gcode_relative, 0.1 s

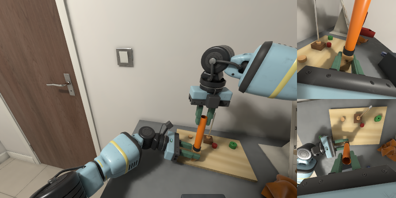R 579 -189 203, 0 0 -100, -11 -99 0, 23. L 575 -189 53, -19 -96 -19, -98 19 -1, 28. Base. Camera 224 0 466, 90 0 -45, 0 -100 0

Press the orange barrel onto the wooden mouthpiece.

T1 G91 G1 X0.0 Y0.1 Z-0.9 A0.0 B0.0 C0.0 S0.1
T2 G91 G1 X0.0 Y0.0 Z0.0 A0.0 B0.0 C0.0 S0.0
